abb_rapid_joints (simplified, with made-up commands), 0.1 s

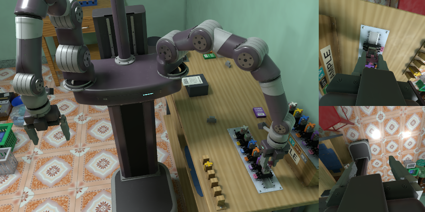R joints 20 -10 42 115 0 33 -20, 306 -278 324, 0 0 -100, 0 -100 0, 94. L joints 45 60 24 68 0 28 -45, 386 511 95, 0 0 -100, 0 -100 0, 33. Torso joints 857. Base. Camera 985 2 985, -75 10 -65, 16 99 -3
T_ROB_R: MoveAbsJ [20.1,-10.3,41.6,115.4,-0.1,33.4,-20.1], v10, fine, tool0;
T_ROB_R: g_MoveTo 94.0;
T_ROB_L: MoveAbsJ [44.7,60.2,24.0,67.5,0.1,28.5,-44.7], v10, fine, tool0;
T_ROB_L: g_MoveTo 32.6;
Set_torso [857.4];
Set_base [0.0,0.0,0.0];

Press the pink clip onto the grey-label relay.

T_ROB_L: MoveAbsJ [44.7,62.5,23.9,65.9,0.1,27.7,-44.7], v100, fine, tool0;
T_ROB_L: g_MoveTo 0.0;
Set_base [0.2,0.0,0.0];
